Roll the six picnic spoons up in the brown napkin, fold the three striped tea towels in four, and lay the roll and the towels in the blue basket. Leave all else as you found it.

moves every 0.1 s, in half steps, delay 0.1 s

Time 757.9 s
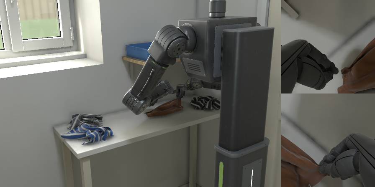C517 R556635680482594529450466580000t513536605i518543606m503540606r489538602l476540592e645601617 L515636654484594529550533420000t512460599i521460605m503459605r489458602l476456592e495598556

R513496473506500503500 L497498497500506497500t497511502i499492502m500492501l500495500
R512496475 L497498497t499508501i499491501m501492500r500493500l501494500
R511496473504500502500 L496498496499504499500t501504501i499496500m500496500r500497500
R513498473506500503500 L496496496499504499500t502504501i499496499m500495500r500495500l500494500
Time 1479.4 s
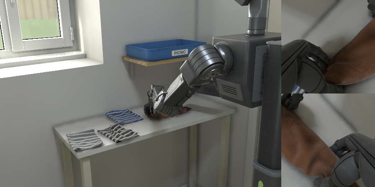C517 R550651663494600497434498575039t513514604i517565605m504567605r489564602l477565592e629604602 L517651648506600504537502407039t513486604i517436605m504432605r489436602l477435591e528601550

Rt501513498m500494500r500496500l500497500 Lt501487497i500506499m500506499r500503500l500503500
R503502497t500506499i500496499m500495500r500495500l500496500 L500500497t500497500i500503500m500505500r500505500l500505500
Rt500502500i500497500r500495500 L500500497t500503502i500500501r500505500
Rt500501500i500498500r500495500l500497500 L501502499t499505502m500502501r500504500l500504500
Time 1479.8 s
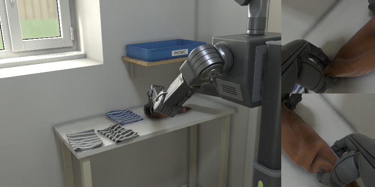C517 R550651663493600497434498575027t513523603i517561605m504563605r489561603l477561592e629604602 L517651648506600504537502407018t513471602i517443604m504437604r489441602l477439591e528601550

Rt499500500 L501504499m500502500r500503500l500503500
Rt499500500i500499500 Lt500503501
Rt499499500 Lt500503501r500502500l500502500
R500504497 Lm500501501
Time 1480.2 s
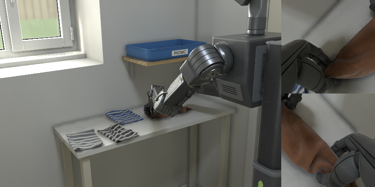C517 R550651663493600497434498575028t513521604i517561605m504561605r489559603l477559592e629604602 L517651649506600505537502407021t513474603i517442605m504438604r489445602l477443591e528601550

L502502496t500504501i500499501
R501502499t499498500i500501500m500501500r501500499l500502500 Lt500506501i500498501m500500501r500497500l500497500
Rt500496501i500502500m500502501r501504499l500505500 Lt500508500i500496500m500499500r500493500l500493500
Rt500495501r500505499l500506500 Lt500508500i500496499m500498500r500492500l500491500
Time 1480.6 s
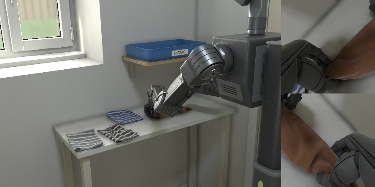C517 R550651663494600497434498575028t513520604i517561605m504561604r489559602l477560592e629604602 L517651648506600505537502407025t513477604i517441606m503438605r489444602l477442592e528601550

Rt499495501m500502501r500504500 L501502499t499507501i500497500r500494500l500494500
Rt499495501m500502501 Lt499507501
Rt499495500m500503500 Li500499500m500498501
Rt499495500 Lt500507501m500499501
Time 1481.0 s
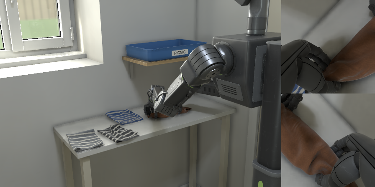C517 R550651663494600497434498575032t513518604i517563605m504562605r490564602l477565592e629604602 L517651648506600504537502407032t513482604i517437605m503437605r489437602l477435592e528601550

Rt499495500m500503500
Rt499495501m500502501 Lt500506500
hold
hold
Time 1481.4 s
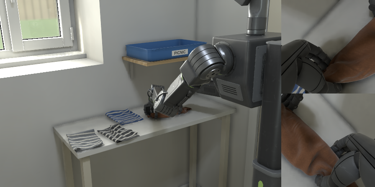C517 R550651663494600497434498575035t513516604i517563605m504564605r490564602l477565592e629604602 L517651648506600504537502407036t513486605i517437605m503437605r489437602l477435592e528601550

Rm499501501 L500502497
Rm499500501 Lt500497500i500501500m500501500r500503500l500503500
Lt501489499i500505500m500503500r500506500l500505500
Rt500501500r500497500l500497500 Lt501481497i500508499m500505499l500505500
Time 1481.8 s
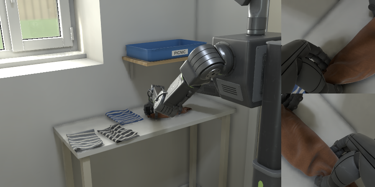C517 R550651663494600497434498575036t512514605i517563605m503564606r490564602l477565592e629604602 L517651648506600505537502407037t513487604i517437605m504437605r489438602l477436592e528601550

Rt501510498i500496499m500497499r500494500l500495500 Lt501481496i500509499m500506499r500504500l500504500
R503502497t501517497i500493499m501496499 Li500507499m500506499r500504500l500504500
Rt502520495i500491498m501494498 Lt500498500i500503500r500505500l500505500
Ri500493499r500497500l500498500 Lt500503502m500503500r500505500l500505500
